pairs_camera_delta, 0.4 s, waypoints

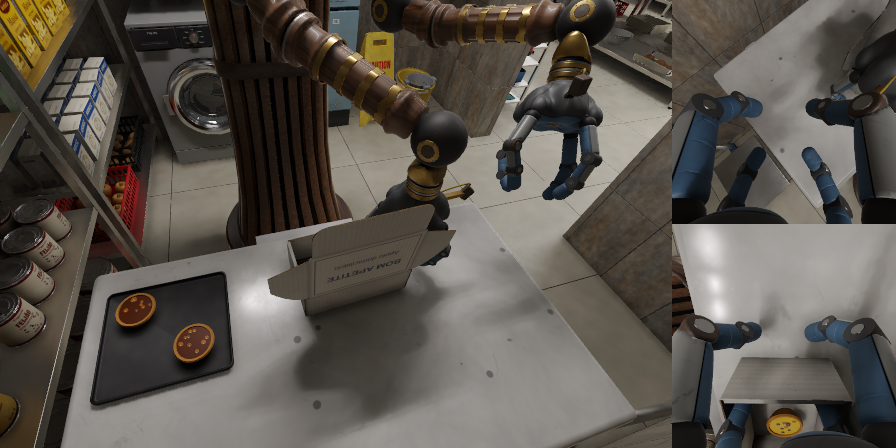R 139 57 700, -5 65 76, -43 67 -60, 80, tips 0 -51 179, 48 0 178, 0 49 178, -49 0 178. L 360 -69 594, -22 96 15, -89 -14 -43, 79, tips 0 50 179, 49 0 178, 0 -49 178, -49 0 178. Base. Camera 595, 4 -65 -76

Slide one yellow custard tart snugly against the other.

R: position x=-17 y=+4 z=-4 rotation rx=+0.0 ry=+0.1 rz=-0.1 grip=-5 thumb thumb_x=+0 thumb_y=+2 thumb_z=+0 index index_x=+0 index_y=+0 index_z=+1 middle middle_x=+0 middle_y=+0 middle_z=+1 ring ring_x=+0 ring_y=+0 ring_z=+1 | L: position x=+0 y=+0 z=+0 grip=+1 thumb thumb_x=+0 thumb_y=+0 thumb_z=+0 index index_x=+1 index_y=+0 index_z=-1 middle middle_x=+0 middle_y=-1 middle_z=-1 ring ring_x=-1 ring_y=+0 ring_z=-1 | base forward=+0 left=+0 turn_left=+0.0
